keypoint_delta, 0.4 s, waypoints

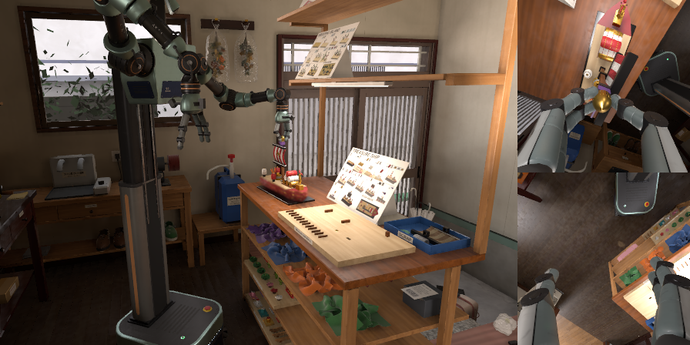R -208 170 1131, 0 100 0, 36 0 93, 126, tips 0 -75 146, 12 74 147, -12 74 147. L 123 282 1926, 0 100 1, -76 0 -65, 15, tips 0 16 145, 12 -16 146, -12 -16 146. Base. Camera 593, 0 24 97, 100 1 0

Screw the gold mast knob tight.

R500500500499500499499500499 L500499505509501525496500471t500488495i500509497m500510497 B500500500
